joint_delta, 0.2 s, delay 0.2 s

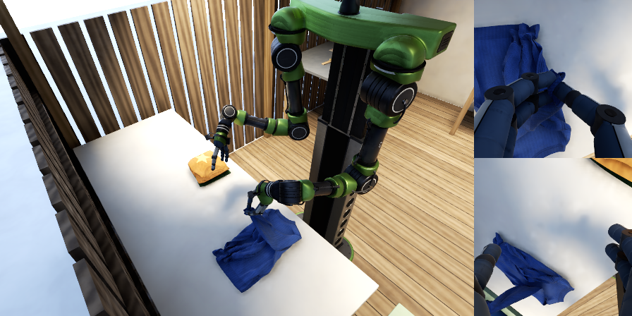R joints 41 -18 128 59 -84 115, 405 -305 202, 34 21 -92, -78 -49 -40, 118, tips 0 -68 145, 12 67 146, -12 67 147. L joints -12 -6 118 54 -86 85, 475 12 212, 41 -33 -85, -31 -93 21, 0, tips 0 8 145, 12 -6 146, -12 -5 147. Torso joints 747. Base. Camera 919 590 1134, -43 -62 -66, -79 61 -5

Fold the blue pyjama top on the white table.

R500500500500500500501t500501500i500500500m500500500 L476566332579533368501t500477487i500518491m500519490 B500500500
